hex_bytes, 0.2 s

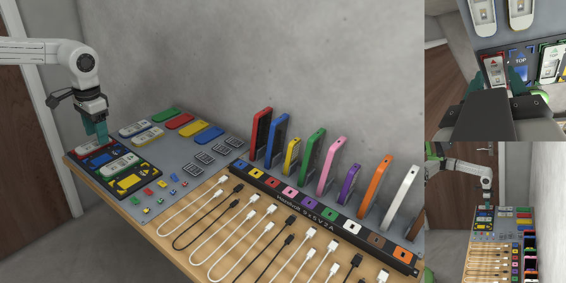R -320 499 731, 0 100 0, 74 0 -67, 55. Base. Camera 544, 1 58 82, 100 -2 0

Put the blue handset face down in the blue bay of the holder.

9F68047E27FF80182669A800800800
